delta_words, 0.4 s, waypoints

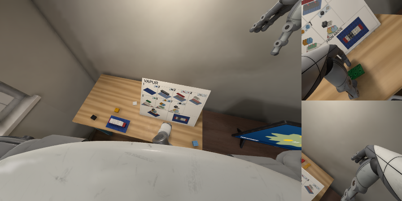R 359 191 328, 1 100 -1, 10 1 100, 104, tips 9 -10 133, 25 112 135, 7 113 135, -11 113 131. L 105 754 150, 0 100 0, -37 0 -93, 27, tips 15 -20 122, 17 -81 123, 7 -47 80, -11 -43 71. Base. Head 6 60. Camera 765, 0 88 48, 100 0 0

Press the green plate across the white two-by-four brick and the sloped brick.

R right 0 tipaway 0 L down 7 tipaway 0 close 15t502490500i501509500m500500500r500500500 B500500500
